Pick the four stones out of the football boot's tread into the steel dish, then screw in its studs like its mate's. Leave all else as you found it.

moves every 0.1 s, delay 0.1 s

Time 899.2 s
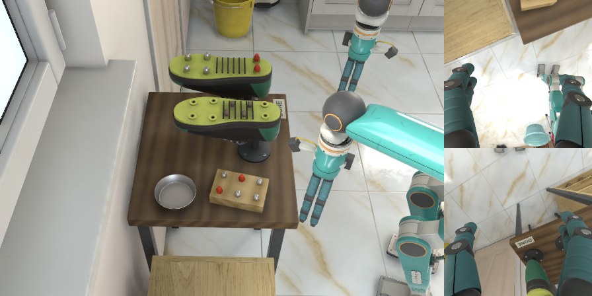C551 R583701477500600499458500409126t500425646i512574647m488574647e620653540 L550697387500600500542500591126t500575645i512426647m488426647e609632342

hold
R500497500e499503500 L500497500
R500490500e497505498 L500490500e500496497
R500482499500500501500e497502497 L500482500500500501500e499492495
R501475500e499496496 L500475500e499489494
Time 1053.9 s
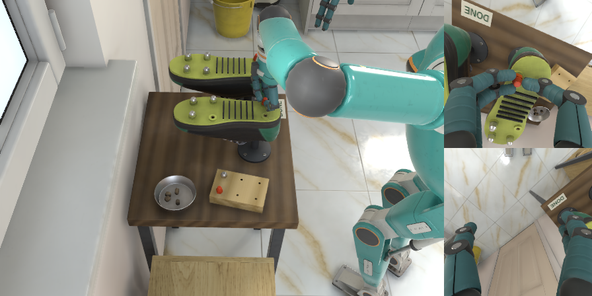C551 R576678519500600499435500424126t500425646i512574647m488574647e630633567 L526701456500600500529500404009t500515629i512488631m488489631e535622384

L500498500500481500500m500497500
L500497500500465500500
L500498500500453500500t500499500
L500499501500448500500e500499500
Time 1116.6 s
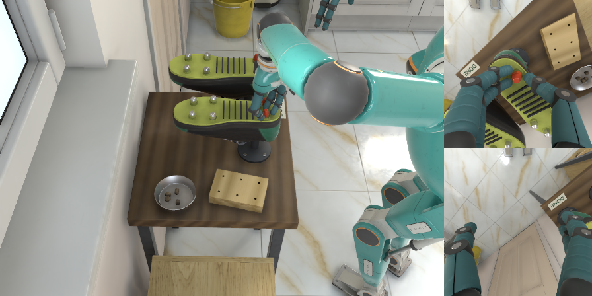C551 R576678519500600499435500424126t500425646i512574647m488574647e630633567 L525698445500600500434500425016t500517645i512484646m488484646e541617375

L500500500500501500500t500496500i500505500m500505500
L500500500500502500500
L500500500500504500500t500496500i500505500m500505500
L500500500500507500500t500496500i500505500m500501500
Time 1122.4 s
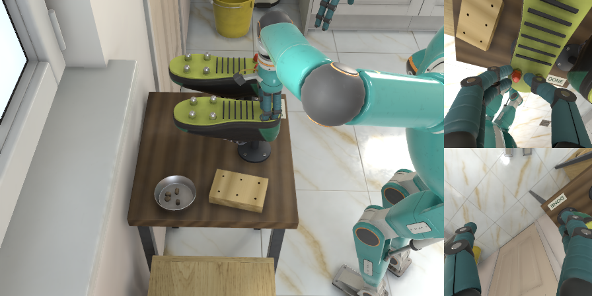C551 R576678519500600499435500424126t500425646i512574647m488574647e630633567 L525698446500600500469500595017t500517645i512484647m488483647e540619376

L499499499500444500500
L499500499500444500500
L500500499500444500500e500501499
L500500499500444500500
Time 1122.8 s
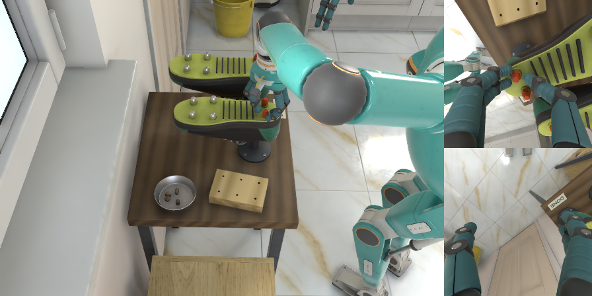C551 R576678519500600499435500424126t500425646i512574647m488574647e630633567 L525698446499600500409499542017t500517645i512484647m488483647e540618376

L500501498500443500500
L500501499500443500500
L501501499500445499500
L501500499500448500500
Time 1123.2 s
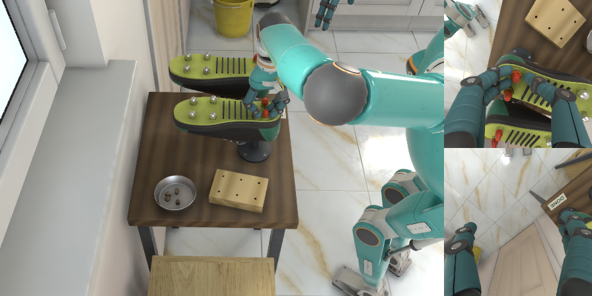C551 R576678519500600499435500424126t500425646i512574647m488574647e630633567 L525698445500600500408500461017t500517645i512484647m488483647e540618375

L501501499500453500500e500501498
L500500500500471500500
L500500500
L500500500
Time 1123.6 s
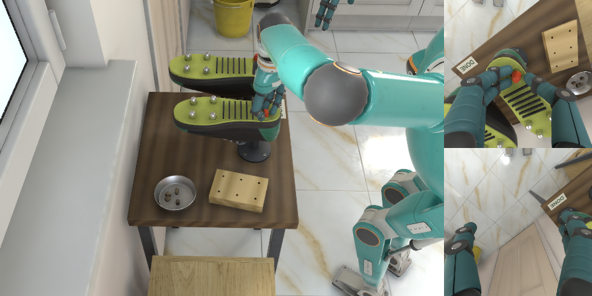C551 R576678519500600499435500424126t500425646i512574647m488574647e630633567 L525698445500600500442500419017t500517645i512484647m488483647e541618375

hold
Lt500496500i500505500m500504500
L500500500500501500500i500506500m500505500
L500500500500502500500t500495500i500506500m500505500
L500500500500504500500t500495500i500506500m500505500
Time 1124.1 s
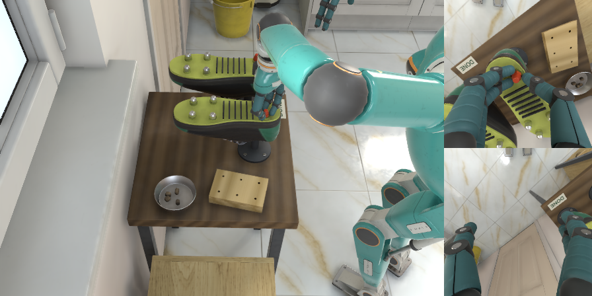C551 R576678519500600499435500424126t500425646i512574647m488574647e630633567 L525698445500600500441500419010t500514645i512488647m488486647e541618375

L500500500500507500500t500495500i500506499m500505500
L500500500500517500500t500501500i500507499m500500499
L499500500500529500500t500494497i500506497m500505498
L499501500500542500500t500488494i500509495m500509496
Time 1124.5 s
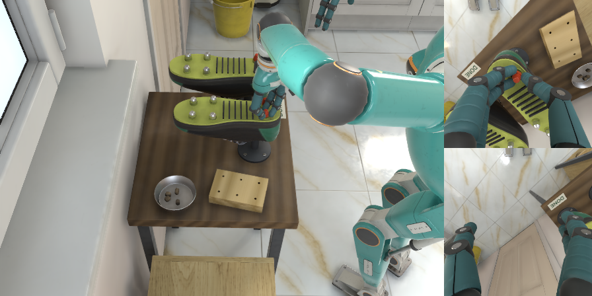C551 R576678519500600499435500424126t500425646i512574647m488574647e630633567 L525698445500600500427500432006t500513646i512491648m488488647e541618375

L499500501500551500500t500486494i500510495m500511496
L499500501500555500500t500490496i500508496m500508497e498504500
L499500501500556500500i500510496
L500500501500557500500
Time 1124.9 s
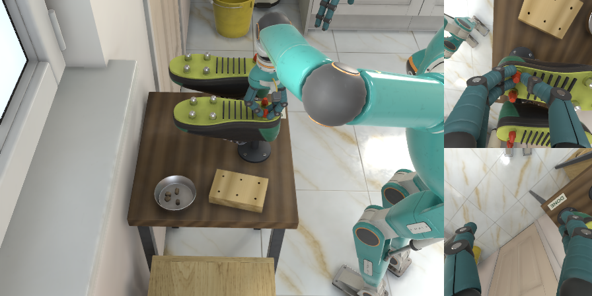C551 R576678519500600499435500424126t500425646i512574647m488574647e630633567 L525698445500600500401500489004t500511645i512490647m488490646e540618375

L500500501500557500500t500490496
L500500501500556500500t500489495m500508497
L501500501501556500500
L501500501501557500500i500512495
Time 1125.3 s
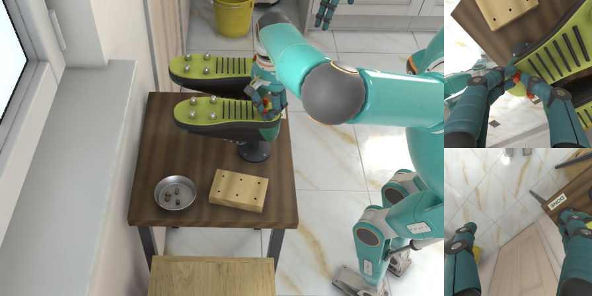C551 R576678519500600499435500424126t500425646i512574647m488574647e630633567 L525698446500600500432500574004t500511645i512491647m488490646e540618376

L501500501500555500500t500488494i500511495m500509496
L501500501500547500500t500487494
L501500500501538500500i500512494e499505497
L501500500501532500500i500513494
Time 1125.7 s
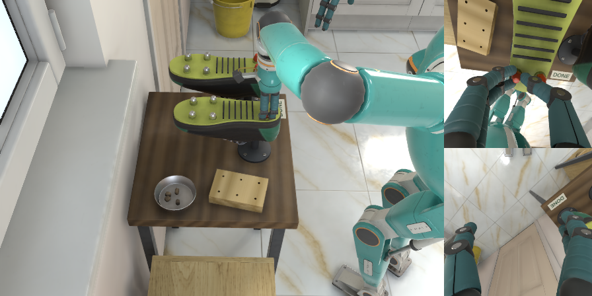C551 R576678519500600499435500424126t500425646i512574647m488574647e630633567 L525698446500600500500500600004t500511645i512489647m488490646e540618376

L500500500500527500500t500486494i500514494
L500500500500517500500
hold
hold
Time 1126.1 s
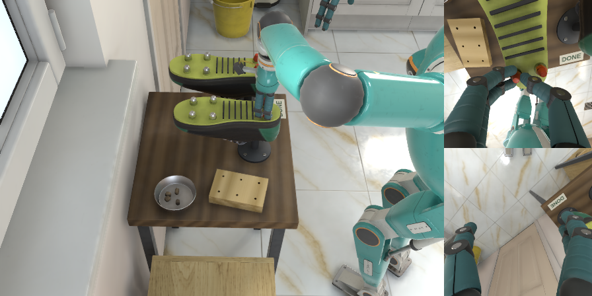C551 R576678519500600499435500424126t500425646i512574647m488574647e630633567 L525698446500600500532500595003t500511645i512490647m488490646e539619376

L500500500500519500500
L501500499500538500500
L501500499500546500500
L500500499500544500500
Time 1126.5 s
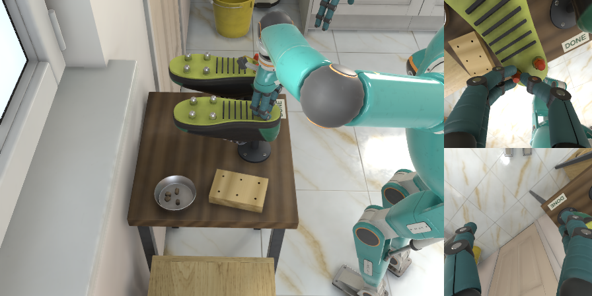C551 R576678519500600499435500424126t500425646i512574647m488574647e630633567 L526698446500600500563500578004t500511645i512490647m488491646e540619376

L500500500500528500500
hold
hold
hold
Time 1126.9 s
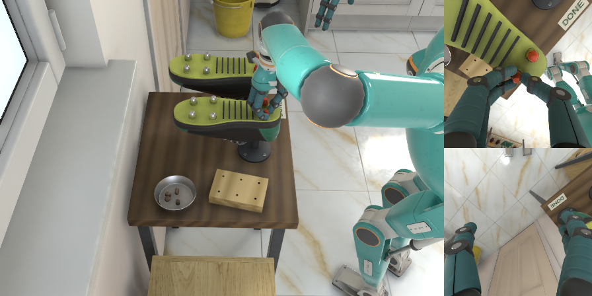C551 R576678519500600499435500424126t500425646i512574647m488574647e630633567 L526698446500600500585500553003t500511645i512491647m488491646e540619375

L500500499500520500500
L500500499500539500500
L500500499500546499500e499505497
L500500499500544499500
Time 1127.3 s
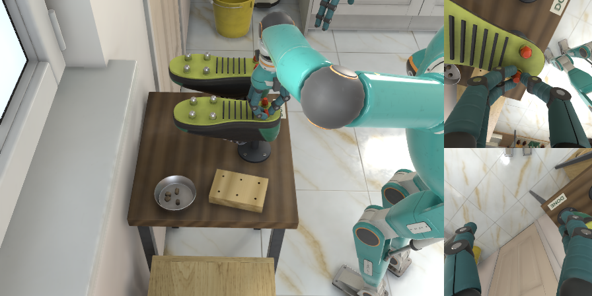C551 R576678519500600499435500424126t500425646i512574647m488574647e630633567 L526698446500600500598500519003t500511645i512490647m488491646e540619375

L500500499500528500500t500486493i500515493m500507497
hold
hold
hold
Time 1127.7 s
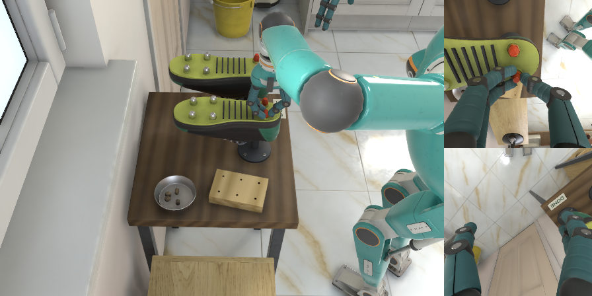C551 R576678519500600499435500424126t500425646i512574647m488574647e630633567 L526698446500600500599500486003t500511645i512490647m488491646e539621374

L499500499500519500500
L499500499500539500500
L499500499500547500500
L499500499500545500500
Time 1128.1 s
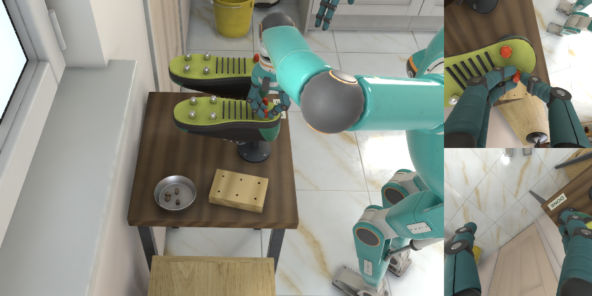C551 R576678519500600499435500424126t500425646i512574647m488574647e630633567 L526698445500600500588500452003t500511645i512489648m488492645e540621374

L499500501500529500500i500518492m500503500
L500501501i500520490m500499501
hold
Lm500497501
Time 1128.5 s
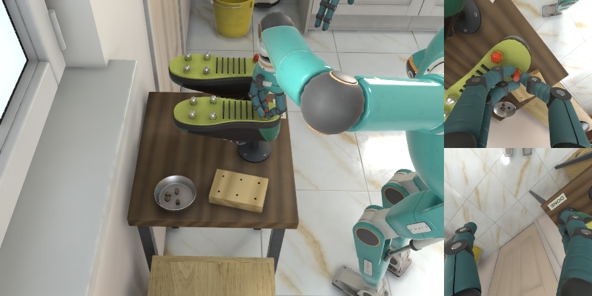C551 R576678519500600499435500424126t500425646i512574647m488574647e630633567 L526698445500600500567500426001t500510644i512488648m488496644e540621374

Lt500490496i500515494
Lt500497499i500505499m500499501
L501501501500499499500t500501500i500499500m500499500
Lt500502500i500498500m500498500
L501501501500499500500t500503500i500497499m500496500
L501500501500499500500t500504500i500497500m500494501
L501497501500498500500t500513501i500489499m500482503
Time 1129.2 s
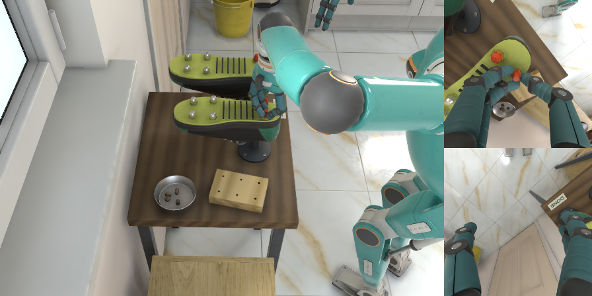C551 R576678519500600499435500424126t500425646i512574647m488574647e630633567 L526698445500600500568500426005t500513645i512485648m488496643e540621374

L500487502500496500500t500510501i500492499m500478504
L502475502500494500500i500495499m500479503
L509464501500491500500m500493501
L518461500500489500500m500501500
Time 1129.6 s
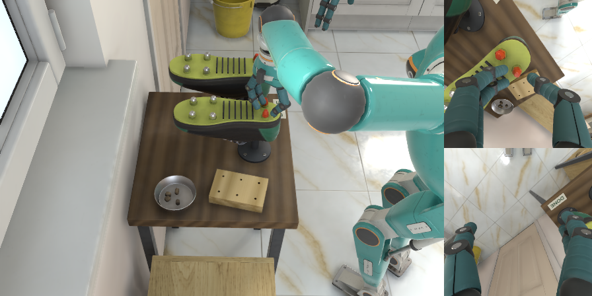C551 R576678519500600499435500424126t500425646i512574647m488574647e630633567 L526693445500600500572500430029t500523646i512477647m488476647e540620373

L526468501500489500500m500503500
L529479502500489500500
L525488502500491499500
L518493501500493499500
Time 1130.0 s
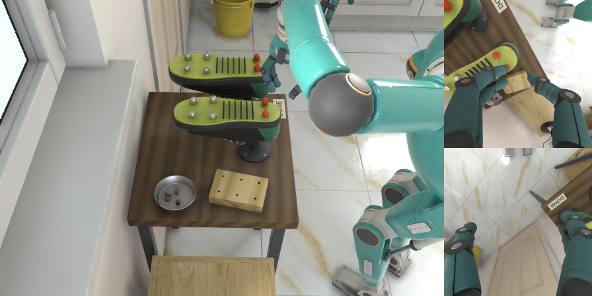C551 R576678519500600499435500424126t500425646i512574647m488574647e630633567 L536679446499600500582501443029t500524646i512477647m488477647e542619371

L509497500
hold
L500500500500500500500
hold
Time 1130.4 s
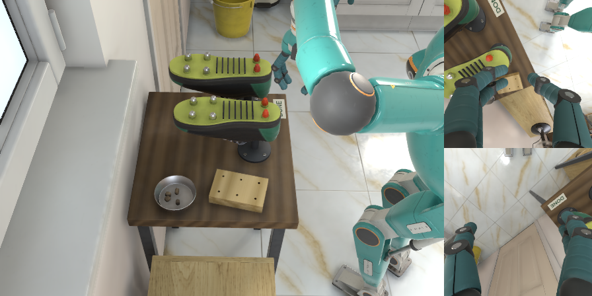C551 R576678519500600499435500424126t500425646i512574647m488574647e630633567 L541677446500600500585500448029t500524646i512477647m488477647e543618371

hold
hold
hold
hold
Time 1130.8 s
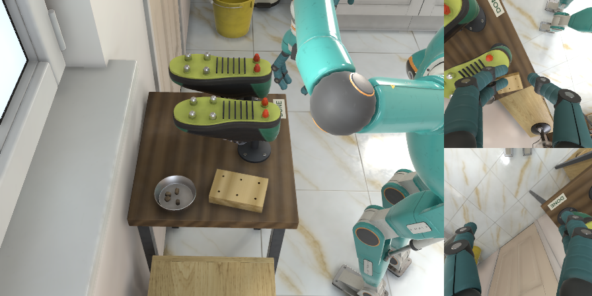C551 R576678519500600499435500424126t500425646i512574647m488574647e630633567 L541677446500600500585500448029t500524646i512477647m488477647e543618371

hold
hold
hold
hold
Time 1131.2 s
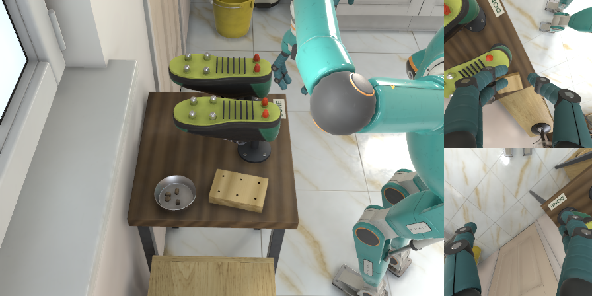C551 R576678519500600499435500424126t500425646i512574647m488574647e630633567 L541677446500600500585500448029t500524646i512477647m488477647e543618371

done
